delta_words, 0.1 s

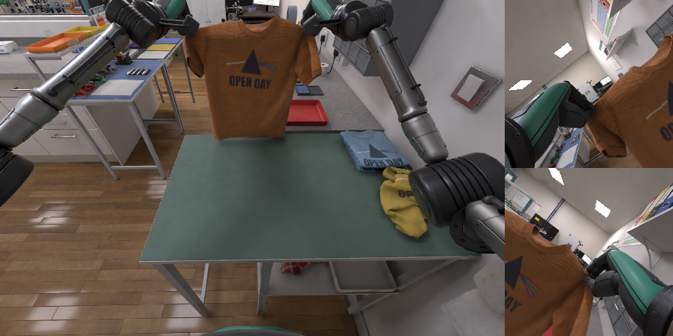R 149 136 666, -18 68 71, -18 -73 66, 0, tips 15 48 121, 20 61 126, 3 56 124, -12 52 122, -28 54 109. L -170 134 658, 12 68 73, -11 74 -67, 0, tips 14 -45 123, 21 -50 125, 3 -52 126, -13 -47 122, -27 -49 110. Base. Head 0 44. Camera 1427, 0 71 70, 100 0 0

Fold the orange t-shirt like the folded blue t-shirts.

R right 1 down 15 near 13 tipnear 1 tipright 1t504518490i500480492m501495498r500501500l500500500 L left 1 down 17 near 13 tipnear 1t506472485i498517492m501511494r500500500l500500500 B500500500
